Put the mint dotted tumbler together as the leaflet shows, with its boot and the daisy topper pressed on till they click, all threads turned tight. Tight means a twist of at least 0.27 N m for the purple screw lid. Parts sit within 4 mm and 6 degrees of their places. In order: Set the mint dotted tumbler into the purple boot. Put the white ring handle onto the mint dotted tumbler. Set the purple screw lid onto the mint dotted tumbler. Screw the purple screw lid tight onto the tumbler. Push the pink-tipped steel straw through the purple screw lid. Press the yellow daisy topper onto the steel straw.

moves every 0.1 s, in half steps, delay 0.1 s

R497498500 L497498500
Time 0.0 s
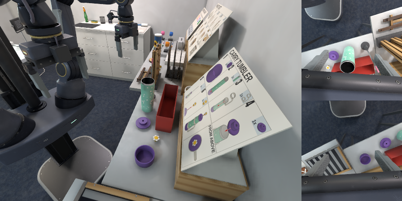C539 R444556340500600500555500583110e368504320 L478565428500600500556500583110e403505451

R497494500 L497492500
R497480500e500482500 L497478500e500482500
R496462499e500464500 L496462499e500464500
R496452499e500454500 L496452499e500456500
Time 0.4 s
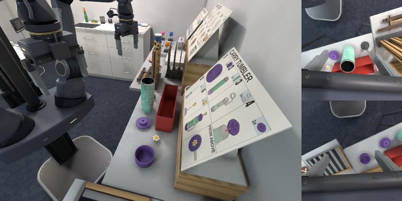C539 R444553340500600500555500583110e368503320 L478561428500600500556500583110e403504451

R496452499e500458500 L497454500e500458500
R498458499e500458500 L498458499e500458500
R498476499e500466500 L498476499e500466500
hold
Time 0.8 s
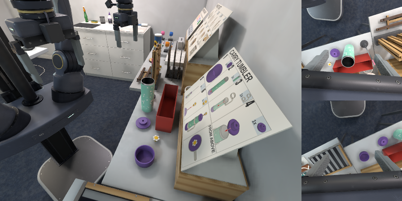C539 R444544340500600500555500583110e368493320 L478552428500600500556500583110e403495451

hold
hold
hold
hold
B502504498
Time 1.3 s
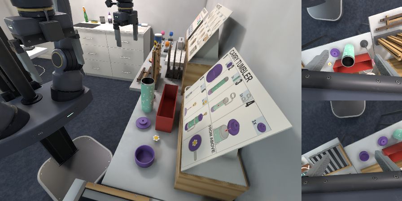C539 R444544340500600500555500583110e368491320 L478552428500600500556500583110e403493451

B506516492
B511530485
L505502506 B514538481
B514538481
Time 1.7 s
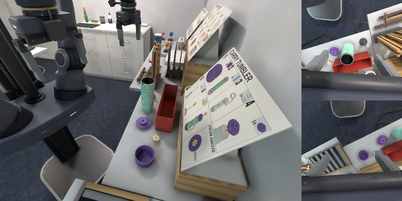C539 R447544341500600500557500582110e372491324 L483552429500600500557500582110e410493454

B511528486
hold
hold
hold
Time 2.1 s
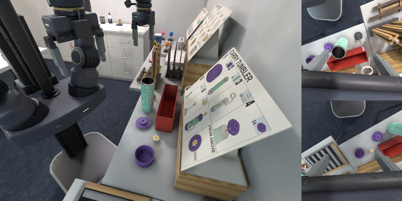C539 R458544346499600500560501580110e380491331 L497553433499600500561501580110e423493459

hold
hold
hold
hold
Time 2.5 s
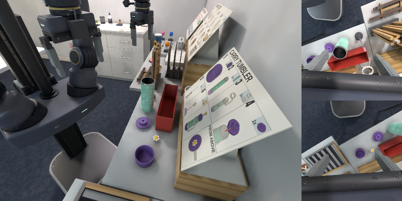C539 R457544345500600500560500580110e380491331 L496552432500600500561500580110e423493459

hold
R476498499 L499516487
R454500499 L504538474
R430498498 L508558459
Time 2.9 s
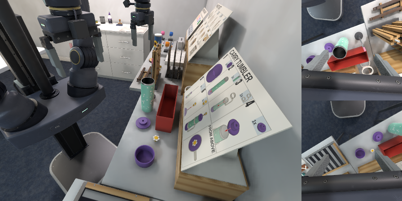C539 R455544345500600500561500580110e379491331 L496554431500600500561500580110e423493459

R420498498 L511568451
R427498498 L512574447
R445498497 L513578445
R470498498 L515578446
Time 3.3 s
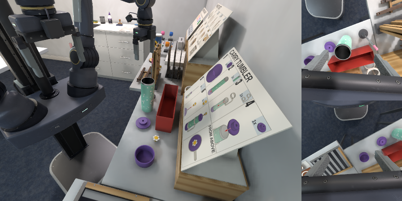C539 R441544345500600500560500580110e364489328 L499568421499600500561500580110e431492455

L513574448
L512560457
L508542469
L502522484
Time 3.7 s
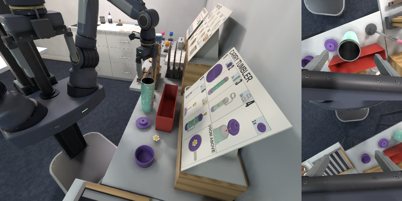C539 R437544344500600500560500580110e361489328 L503583411499600501561500580110e442492449

hold
hold
hold
R497500500
